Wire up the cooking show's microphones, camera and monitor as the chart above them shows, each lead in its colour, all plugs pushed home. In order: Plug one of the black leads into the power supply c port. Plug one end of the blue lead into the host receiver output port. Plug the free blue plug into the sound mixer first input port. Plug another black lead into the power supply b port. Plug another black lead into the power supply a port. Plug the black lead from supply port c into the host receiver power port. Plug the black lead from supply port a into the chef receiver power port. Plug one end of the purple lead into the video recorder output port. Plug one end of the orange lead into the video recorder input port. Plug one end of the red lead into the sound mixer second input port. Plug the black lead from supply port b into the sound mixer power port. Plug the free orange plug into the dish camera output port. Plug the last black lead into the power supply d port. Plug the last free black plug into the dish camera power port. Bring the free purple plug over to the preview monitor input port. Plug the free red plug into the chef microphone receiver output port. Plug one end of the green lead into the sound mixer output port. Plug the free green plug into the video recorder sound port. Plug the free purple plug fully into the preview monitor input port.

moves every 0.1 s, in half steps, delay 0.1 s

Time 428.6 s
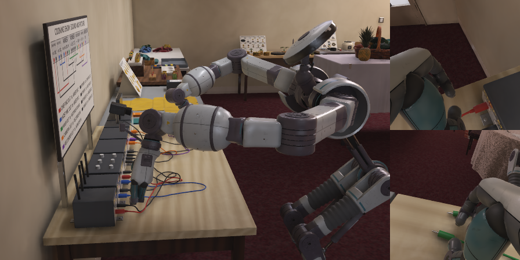C517 R507671800502594534600500494013t524535633i526582635m509554593e564583834 L453651548472593523492474596007t524462633i526422636m508446593e578593533

R500528503e495500496 L517468510495538494500
R498522501e494498495 L517470510496540495500
R500512500e495500496 L520472510495540496500
Re501504502 L520478508495538496500
R500506500t499500501 L517478513493538497500
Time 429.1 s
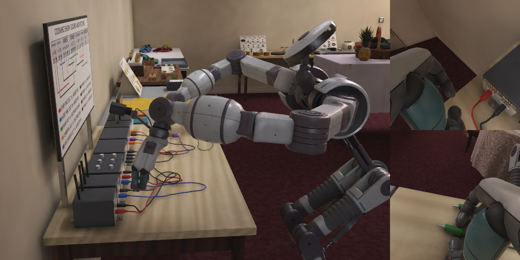C517 R507677801502594535600500492012t525535633i526581635m509554593e563584833 L459642550485595526524478595007t524462633i526422636m508446593e585591529

Ri499501501 L517480513493538497500
Rt498500501 L518482511494538499500
L518482511496538498500
L518484511494538499500e527496490
Rt498499501 L518482511494538499500e529492489
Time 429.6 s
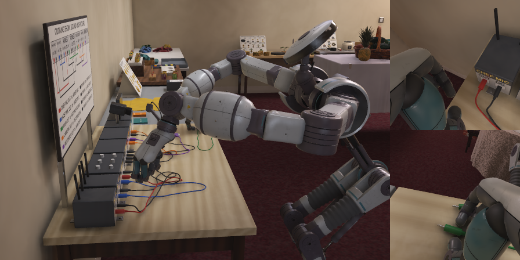C517 R507677801502594534600500492012t525535633i526581635m509554593e563584833 L465637553496597523554483582007t524462633i526422636m508446593e591590525

L519482513494538499500
L518482511494538499500
L517482513494540502500
L519484513494538502500
L521484512494538502500
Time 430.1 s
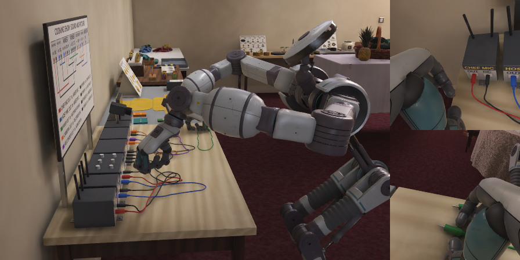C517 R507677801502594534600500492012t525535633i526581635m509554593e563585833 L470632556503598517579487560007t524462633i526422636m508446593e598589522

Rt497499502 L519482513494538502500
L519482513494538502500
Ri499501502 L519482513494538502500e524496492
L519482513495538504500
Rt497498501 L520482510495538504500
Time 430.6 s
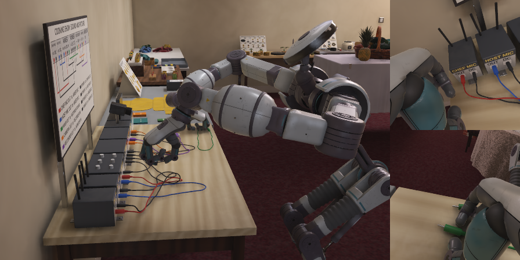C517 R506677801502594534600501492012t525535633i526582635m509554593e563585833 L476628559505599509595492530007t524462633i526422636m508446593e604590520

Ri499502501 L521482512495538504500
L519480513498538504500
Rt497498501 L521480512498538504500
L521480512496538505500
L518480511496536505500
